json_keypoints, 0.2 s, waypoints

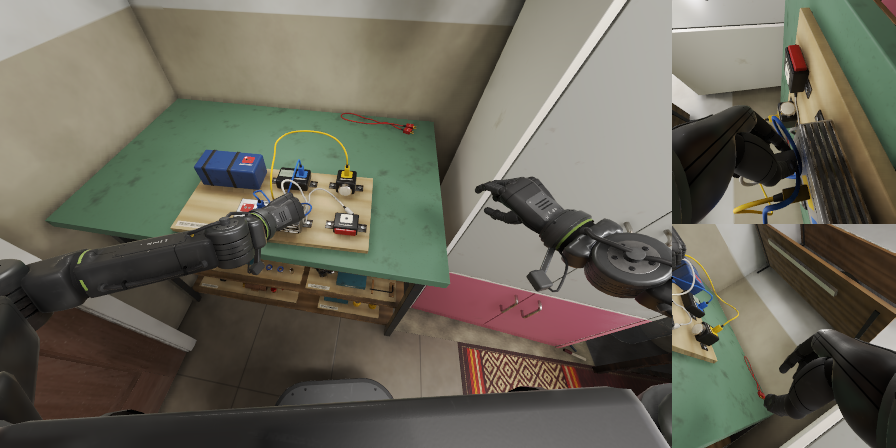R 428 -299 180, 69 11 -72, 60 46 65, 19, tips 13 18 104, 13 61 106, 5 37 62, -8 33 55, -18 33 50. L 519 85 70, 79 11 -60, -25 96 -15, 0, tips 11 -31 103, 13 -50 105, 5 -38 53, -8 -36 47, -18 -35 43. Base. Head -3 53. Camera 125 -5 532, 60 -3 -80, -5 -100 0
{"right": {"points": [345.5, -311.9, 265.8, 416.5, -307.9, 167.2, 439.8, -290.1, 192.2], "thumb": [12.7, 17.8, 104.3], "index": [12.7, 61.1, 105.5], "middle": [5.5, 36.8, 62.4], "ring": [-8.0, 33.5, 55.1], "little": [-17.7, 32.9, 50.0]}, "left": {"points": [424.8, 71.9, 142.1, 516.9, 95.1, 68.1, 522.0, 75.8, 71.1], "thumb": [10.9, -31.2, 103.4], "index": [13.1, -49.9, 105.4], "middle": [5.5, -38.2, 52.6], "ring": [-8.1, -36.5, 47.2], "little": [-18.3, -35.4, 42.7]}, "base": [0.0, 0.0, 0.000], "head": [-0.049, 0.928]}

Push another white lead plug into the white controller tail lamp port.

{"right": {"points": [345.7, -311.4, 266.0, 416.7, -307.5, 167.4, 440.0, -289.7, 192.4], "thumb": [12.6, 17.1, 105.1], "index": [12.6, 60.8, 105.5], "middle": [5.5, 36.9, 61.9], "ring": [-8.1, 33.6, 54.7], "little": [-17.6, 32.9, 50.1]}, "left": {"points": [425.2, 72.8, 137.0, 516.7, 96.1, 62.4, 521.8, 76.9, 65.3], "thumb": [14.0, -47.1, 97.5], "index": [16.7, -30.6, 97.7], "middle": [5.5, -37.7, 53.1], "ring": [-8.2, -36.2, 47.5], "little": [-18.1, -35.5, 42.7]}, "base": [0.0, -0.1, 0.000], "head": [-0.046, 0.928]}
